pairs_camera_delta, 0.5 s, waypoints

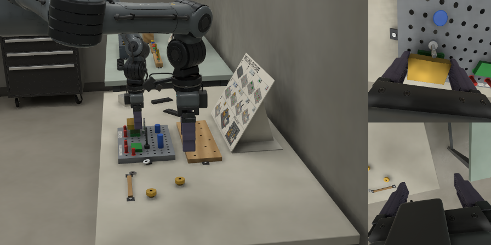R 9 36 1275, 2 93 35, 4 35 -93, 94. L -178 -2 2062, 2 93 36, 12 35 -93, 76. Base. Camera 793, -2 -93 -35

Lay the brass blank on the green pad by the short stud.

R: position x=+0 y=+0 z=+0 | L: position x=+0 y=+8 z=+4 rotation rx=+0.0 ry=-0.1 rz=+0.2 grip=-10 | base forward=+0 left=+0 turn_left=+0.0
